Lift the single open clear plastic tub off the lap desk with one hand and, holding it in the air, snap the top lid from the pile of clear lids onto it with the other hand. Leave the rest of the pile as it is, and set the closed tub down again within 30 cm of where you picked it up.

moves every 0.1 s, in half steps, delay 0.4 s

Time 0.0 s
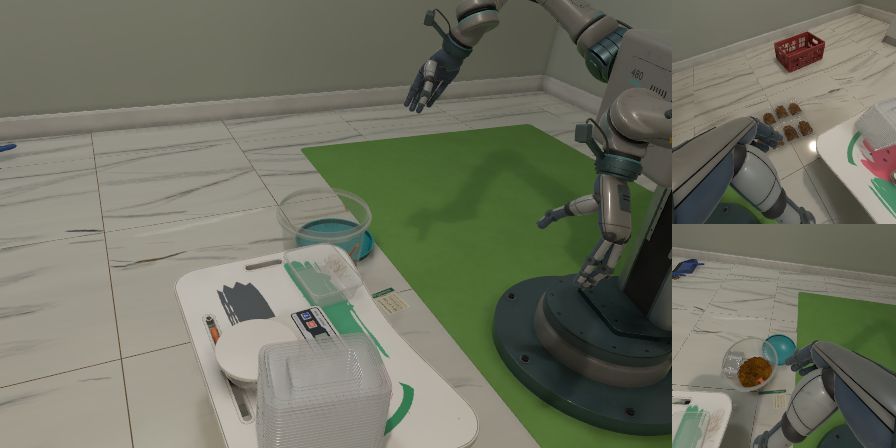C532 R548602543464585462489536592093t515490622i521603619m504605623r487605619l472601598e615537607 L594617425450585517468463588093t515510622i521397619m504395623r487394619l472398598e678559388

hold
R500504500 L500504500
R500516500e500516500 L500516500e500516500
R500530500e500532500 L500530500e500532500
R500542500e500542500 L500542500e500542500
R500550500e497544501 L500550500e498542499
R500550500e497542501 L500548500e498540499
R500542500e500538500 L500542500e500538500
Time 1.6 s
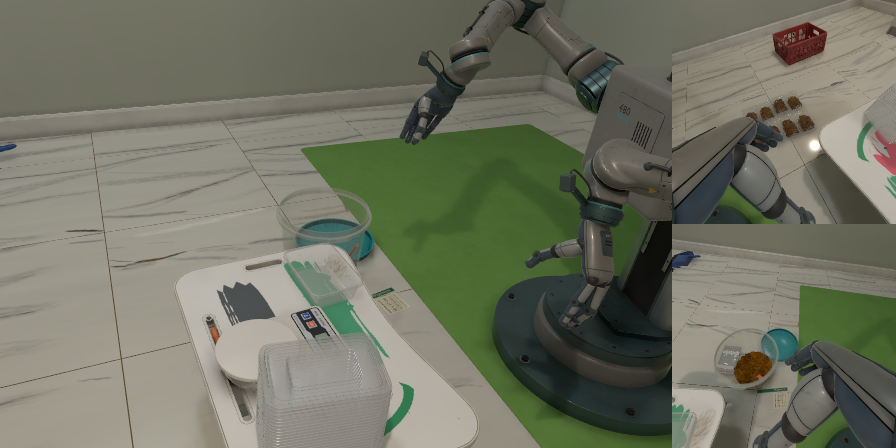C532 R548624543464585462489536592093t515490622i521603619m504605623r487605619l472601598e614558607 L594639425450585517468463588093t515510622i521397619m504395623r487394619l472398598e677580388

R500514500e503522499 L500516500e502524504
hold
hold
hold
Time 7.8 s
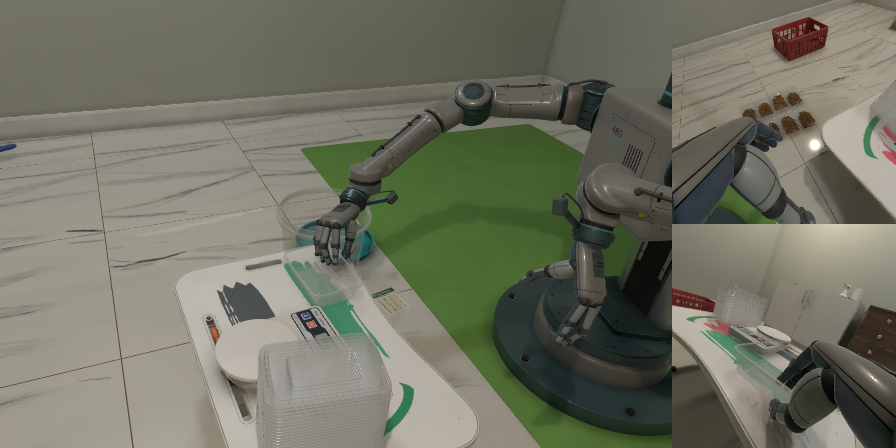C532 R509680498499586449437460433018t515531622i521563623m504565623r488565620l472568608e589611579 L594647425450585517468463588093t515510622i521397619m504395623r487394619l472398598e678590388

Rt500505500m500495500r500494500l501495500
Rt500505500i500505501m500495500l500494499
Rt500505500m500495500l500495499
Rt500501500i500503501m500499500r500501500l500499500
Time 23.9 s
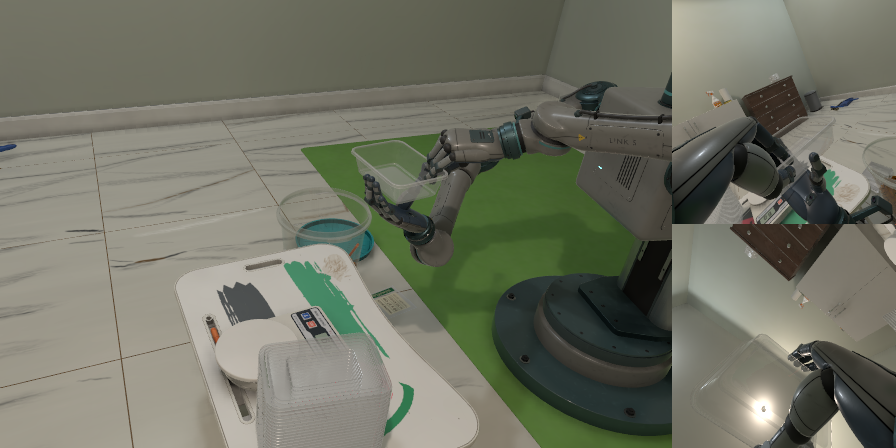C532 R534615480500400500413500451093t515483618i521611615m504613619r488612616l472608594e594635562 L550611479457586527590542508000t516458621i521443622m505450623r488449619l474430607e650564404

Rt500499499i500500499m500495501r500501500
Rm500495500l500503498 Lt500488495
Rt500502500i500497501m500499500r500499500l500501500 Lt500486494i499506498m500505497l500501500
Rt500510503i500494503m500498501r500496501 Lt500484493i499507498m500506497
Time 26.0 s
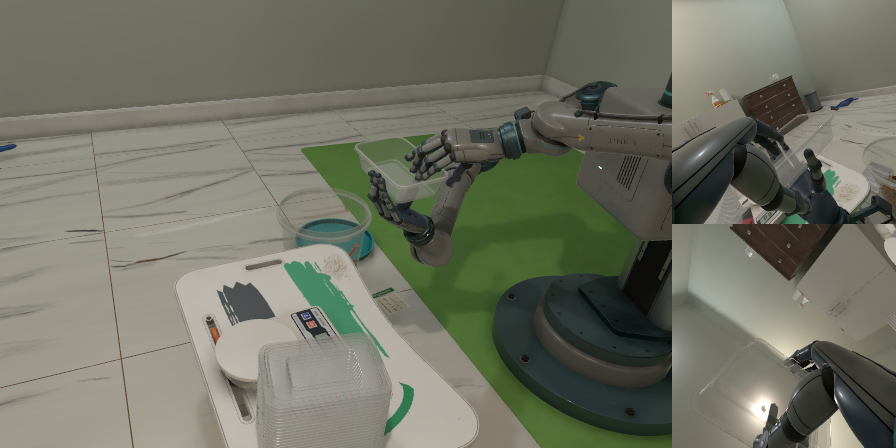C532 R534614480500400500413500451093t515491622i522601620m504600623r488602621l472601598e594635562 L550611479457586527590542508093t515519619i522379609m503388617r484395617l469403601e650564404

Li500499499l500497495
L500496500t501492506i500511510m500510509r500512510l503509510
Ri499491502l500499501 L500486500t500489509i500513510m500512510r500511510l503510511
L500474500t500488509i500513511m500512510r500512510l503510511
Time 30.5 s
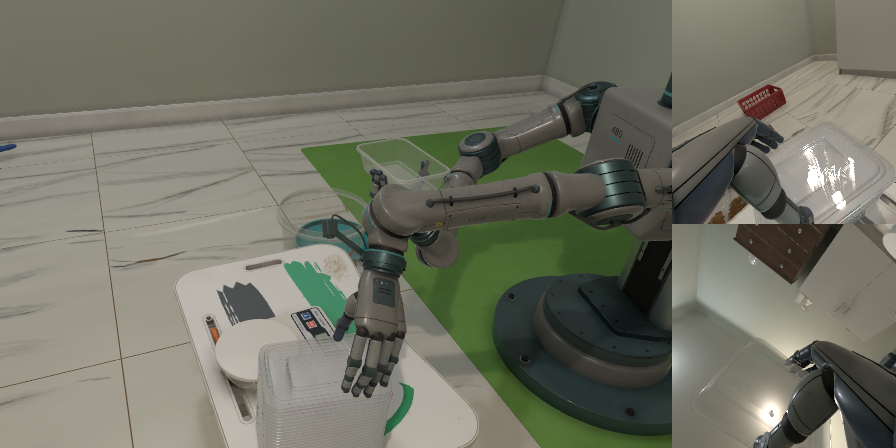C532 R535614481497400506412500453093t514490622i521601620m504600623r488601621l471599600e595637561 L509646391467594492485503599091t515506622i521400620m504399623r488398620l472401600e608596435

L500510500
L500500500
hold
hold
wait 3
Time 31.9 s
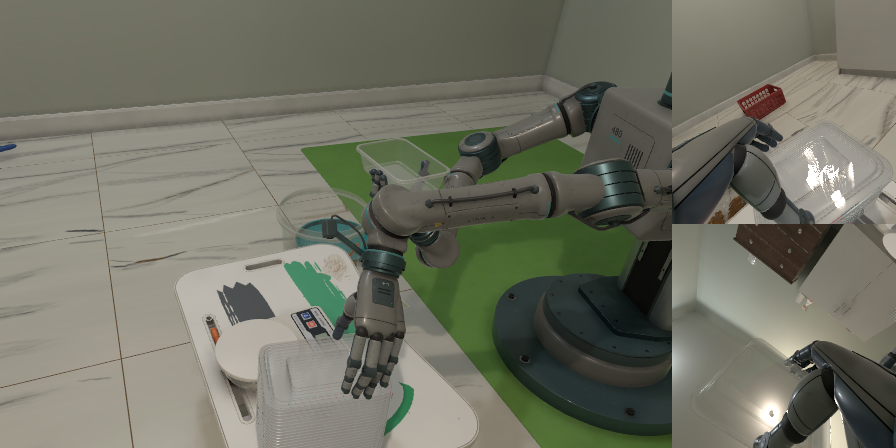C532 R535614481497400506412500453093t514490622i521601620m504600623r488601621l472598600e595637561 L509645392467594492485503599093t514517619i521389615m504388618r488388616l472392594e608596435

Lm500499499
Rr500496501l500502499
Rr500495501l500504497 L500502500
L500508500
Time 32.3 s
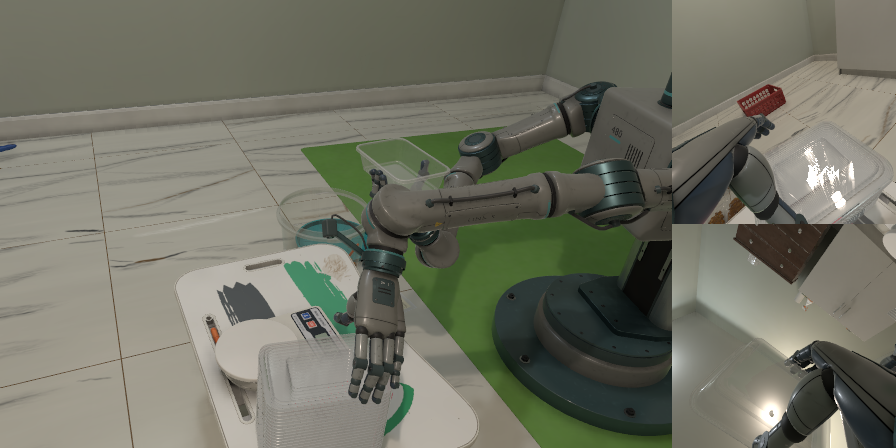C532 R535614481497400506412500453093t515490622i521601620m504600623r488602621l471599600e595637561 L509645391467594492485503599093t515534608i521374603m504372607r488371603l469379581e608596435

L500514500
Rr500498501 L500518500
L500518500
L500516500
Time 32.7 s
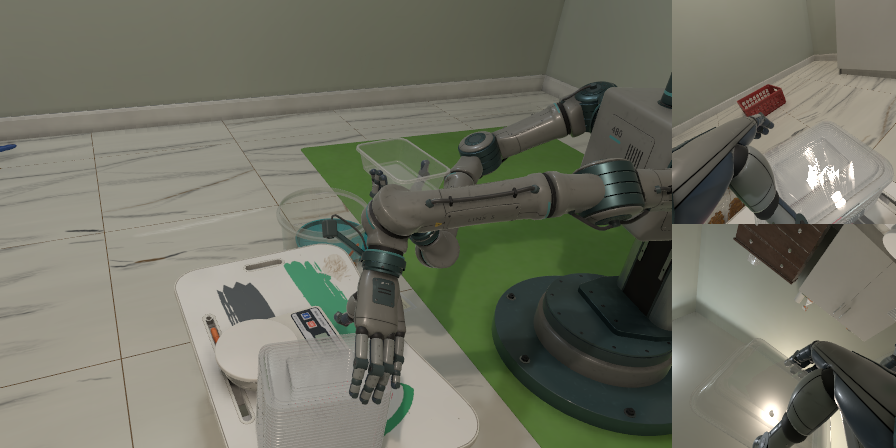C532 R535614481497400506412500453093t514490622i521601620m504600623r488601621l471602598e595637561 L509646391467594492485503599093t515535607i521373602m504372606r488371603l469378580e608596435

Rt499520502r500495501 L500512500
L499506502501500498500
hold
hold
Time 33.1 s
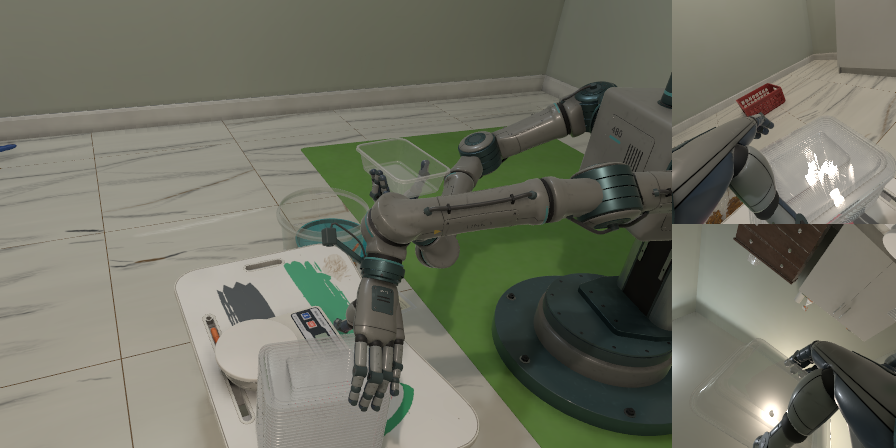C532 R535614481497400506412500453093t514490622i521601620m504600623r488603621l471603597e595637561 L509649391467594492485503599093t515535607i521373602m504372606r488371603l469378580e608597435

hold
Lt500493506i500510509m500512510r500513510l503510511
Lt500489509
Lt500488508i500510508m500508506r500506505l501504505
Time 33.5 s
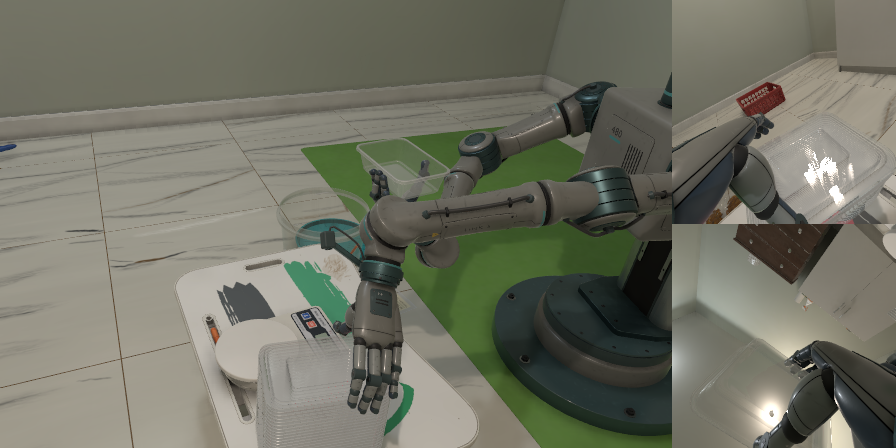C532 R535614481497400506412500453093t514490622i521601620m504600623r488601621l471603597e595637561 L509651392467594492485503599093t515535607i521373602m504372606r488371603l469378580e607599436

Lt500496504m500504503r500503502l500503502
Lt500497502i500501500m500501500l500504503
Lt500497500i500500499m500503500
Lt499497500i500502501m500504501r500502501l500504504
Lt499496502m500504502r500502501
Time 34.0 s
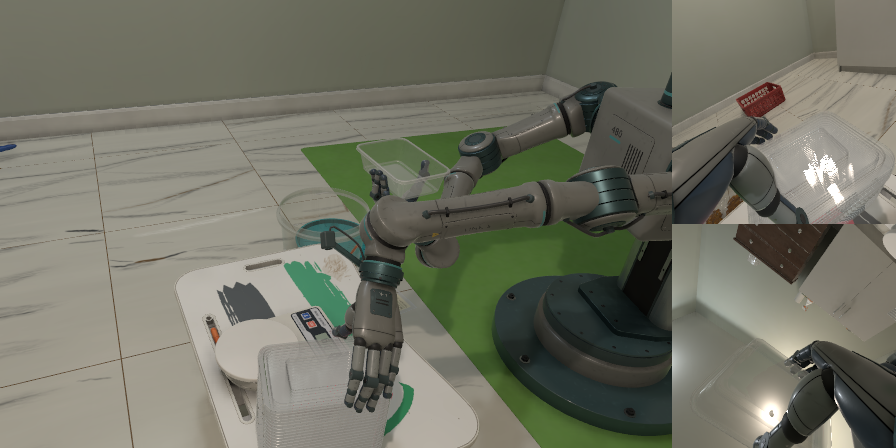C532 R535614481497400506412500453093t514490622i521601620m504600623r488601621l471603597e595637561 L509650392467594492485503599093t515526614i521384611m504381615r488381611l471386589e607599436

Lt501496503i500503502m500504503r500503501
Lt500494503i500503502m500505503l500502501
Rt500520503r500498501 Lm500505502r500502501
Lt499493502i500503501r499500500l500501501
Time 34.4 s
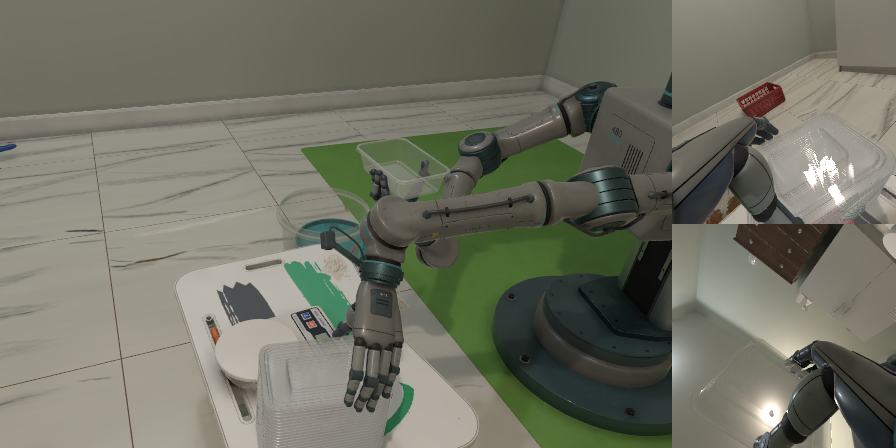C532 R535614481497400506412500453093t514490622i521601620m504600623r488601621l471603597e595637561 L509650392467594492485503599093t514523615i521385611m504383615r488382612l472391593e607599436

L500500500t499496501i500502501r500499500l500502501
L500496500t499500500i500499500m500503502
L501490498
L500480500r500501501
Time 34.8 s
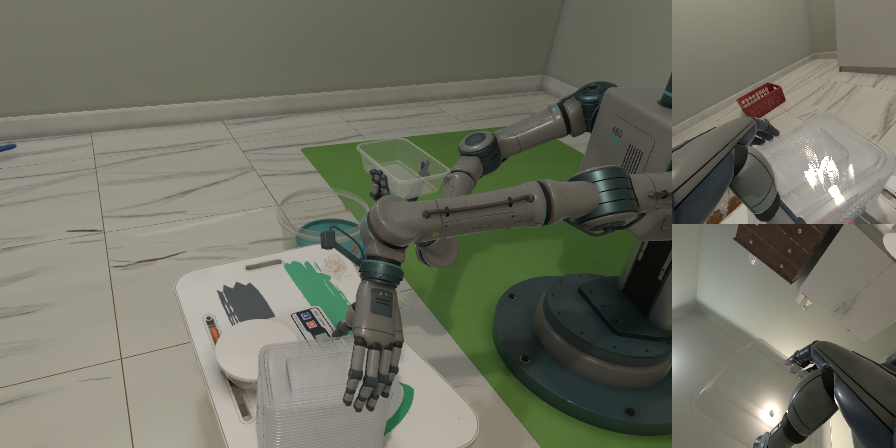C532 R535614481497400506412500453093t514490622i521601620m504600623r488601621l471603597e595637561 L509650392467594492485503599093t515523616i521387613m504384617r488383612l472394595e607599436

L500468500
L502456508502504501500
L506448516502508501500r500502501
L512436529500514500500
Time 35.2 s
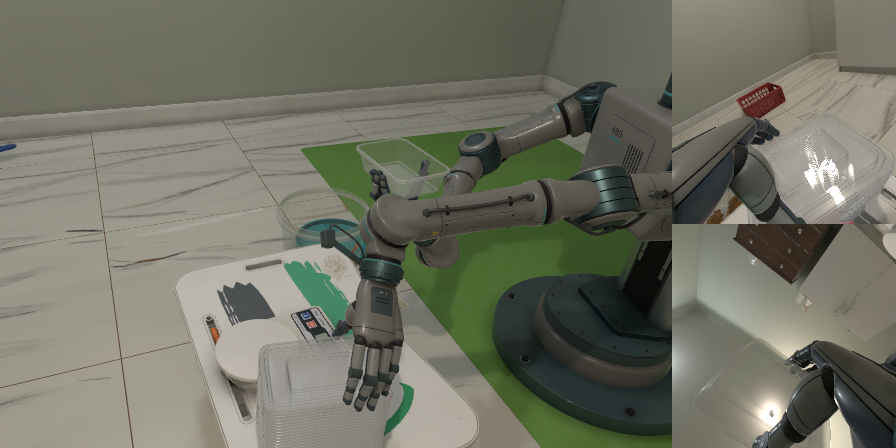C532 R535614481497400506412500453093t515490622i521601620m504600623r488602621l471603597e595637561 L509649392468594492485503599093t515523616i521387613m504383617r488382612l472396596e608598436

L514430543500520500500
L518422556500524500500
L523422563501528498500
L524420569501532498500
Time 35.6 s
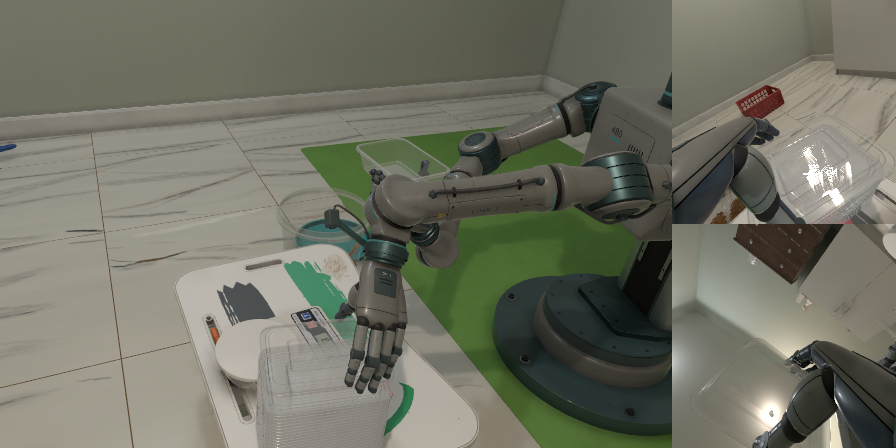C532 R535614481497400506412500453093t515490622i521601620m504600623r488602621l471603597e595637561 L510639394467594494489503599093t515523616i521387613m504383617r488383613l472396596e612586431

L524418572503534499500
L523420573503534499500
L523424571501532498500
L523430571501532498500
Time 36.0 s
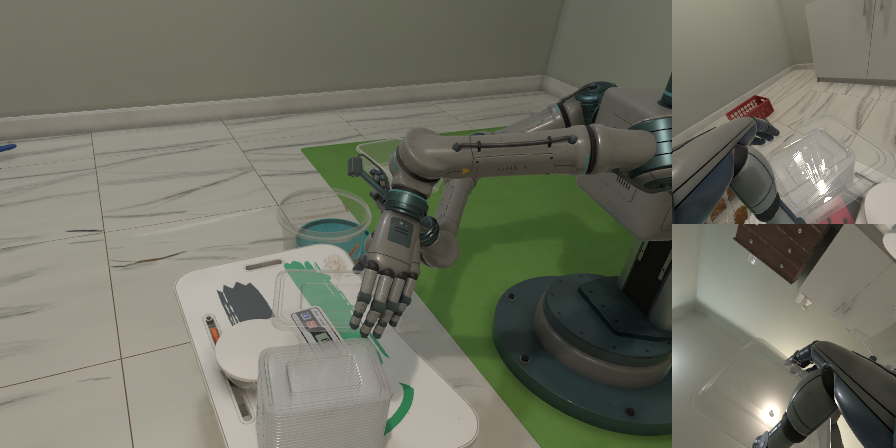C532 R535614481497400506412500453093t515490622i521601620m504600623r488602621l471603597e595637561 L514622407466594500509503600093t515523616i521387613m504383617r488383613l472396596e622569425

L523442573503534499500
L523460573503534499500
L524476576500536500500
L525488577500536500500
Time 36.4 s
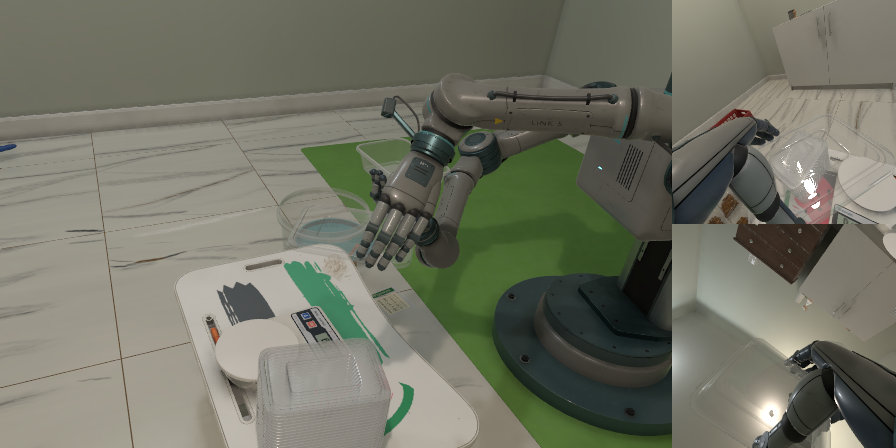C532 R535614481497400506412500453093t515490622i521601620m504600623r488602621l471603597e595637561 L520605423467594508533503594093t515523616i521387613m504383617r488383613l472396596e631560423

L526496580503536499500
L525500577503534499500
L524500579500536500500
L524498579500536500500
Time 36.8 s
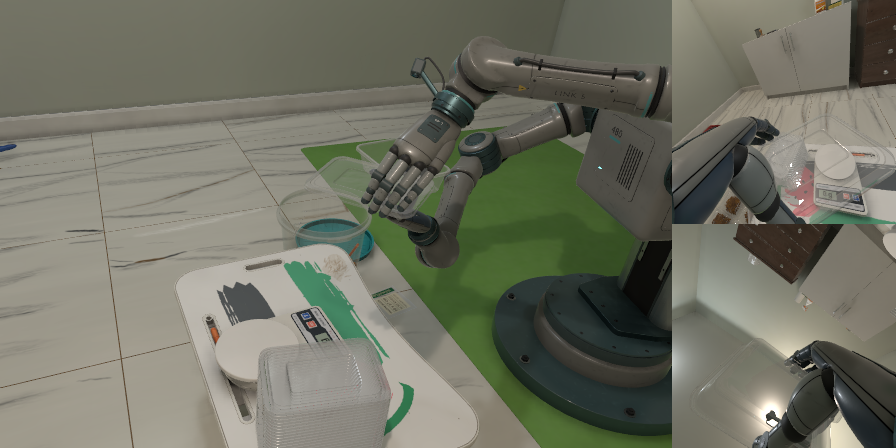C532 R535614481497400506412500453093t515490622i521601620m504600623r488602621l471603597e595637561 L525597440471594517557503582093t515523616i521387613m504383617r488383613l472396596e636557420

L524500579501536498500
L524502572501534498500
L519500561503528499500
L515498549502522501500
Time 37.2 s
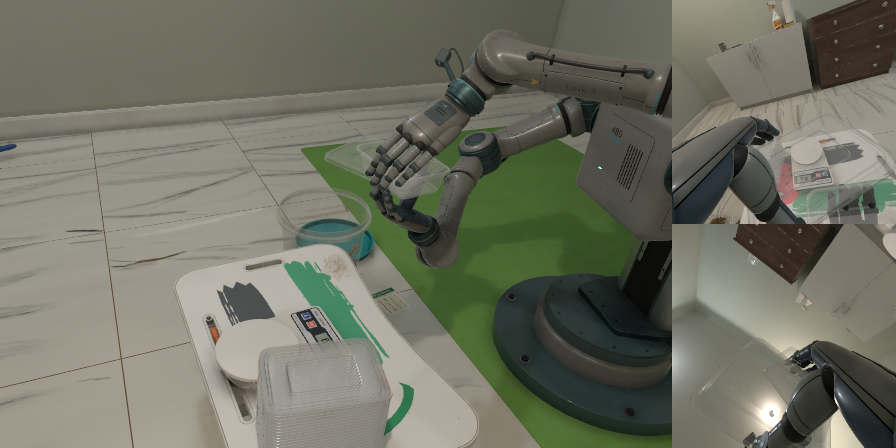C532 R535614481497400506412500453093t515490622i521601620m504600623r488602621l471603597e595637561 L531597457476594524577503564093t515523616i521387613m504383617r488383613l472396596e638557418

L510500531502514501500
L507500519500508500500
L503500507501504498500
hold
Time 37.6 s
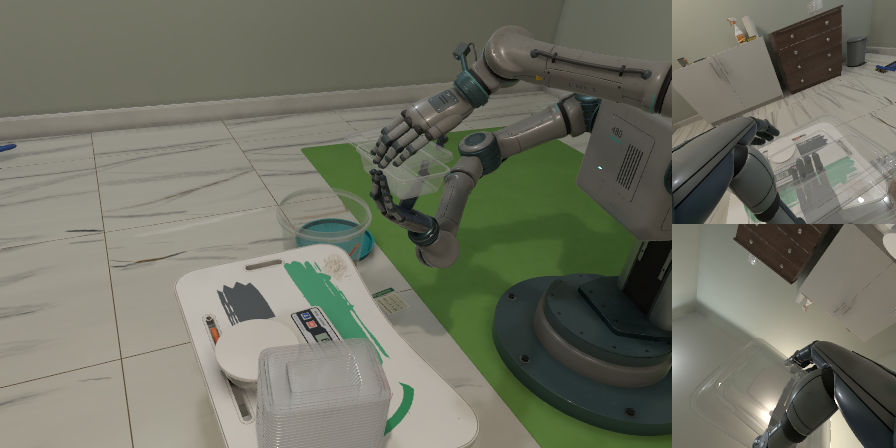C532 R535614481497400506412500453093t515490622i521601620m504600623r488602621l471603597e595637561 L536597473483594529589503545093t515523616i521387613m504383617r488383613l472396596e638557418

hold
hold
L502506501501500503500
L503512502502500504500
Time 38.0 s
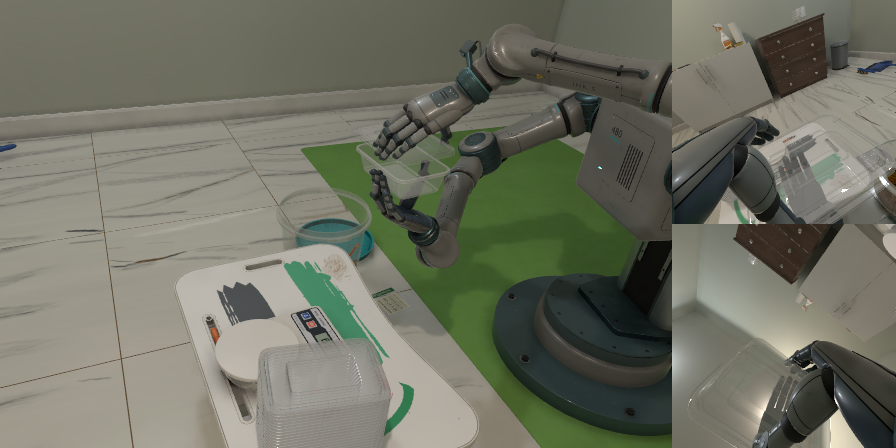C532 R535614481497400506412500453093t515490622i521601620m504600623r488602621l471603597e595637561 L537597476485594530592502540093t515523616i521387613m504383617r488383613l472396596e638558418

L506516502505500503500
L506522502505500503500
L504524501504498505500
L503520502
